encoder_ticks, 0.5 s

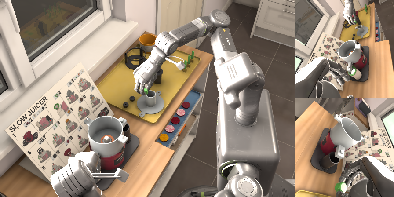R joints 143 77 -117 130 101 -62 1, 388 -242 1006, 10 -10 -99, 64 77 -1, 15, tips 16 31 124, 23 61 125, 6 60 125, -10 41 57, -22 41 52. L joints 102 49 -48 81 114 -107 -31, 461 260 1153, 0 0 -100, -20 98 0, 30, tips 15 -25 124, 24 -69 125, 6 -69 125, -10 -40 66, -21 -39 60. Torso joints 219. Base. Camera 261 667 1957, 8 -67 -74, -99 -13 0
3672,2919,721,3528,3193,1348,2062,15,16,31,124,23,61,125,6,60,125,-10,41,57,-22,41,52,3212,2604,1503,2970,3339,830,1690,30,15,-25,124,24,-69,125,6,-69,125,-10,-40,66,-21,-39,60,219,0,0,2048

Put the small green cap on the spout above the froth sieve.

3630,2591,753,3422,3102,1421,2402,0,16,43,120,23,56,124,6,53,122,-11,42,56,-22,41,51,3210,2605,1503,2971,3340,831,1690,30,15,-25,124,24,-69,125,7,-70,125,-10,-40,67,-21,-40,60,220,0,0,2048
